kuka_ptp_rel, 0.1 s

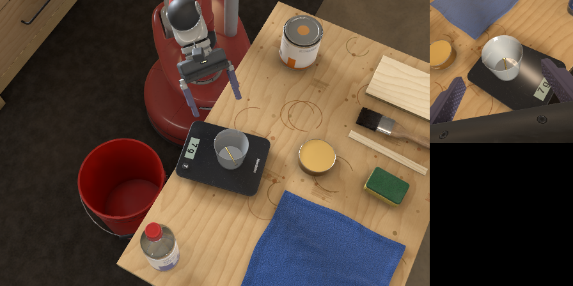R joints 2 -4 -15 73 21 64 152, 538 -79 173, 77 12 -62, 15 -99 1, 101. Torso joints 132. Camera 1129 -250 1274, -40 11 -91, 29 96 -1

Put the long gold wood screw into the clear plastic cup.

PTP_REL {A1 0.06, A2 -1.23, A3 -0.09, A4 1.39, A5 0.45, A6 -0.90, A7 -0.48}
GRIP(109.5)
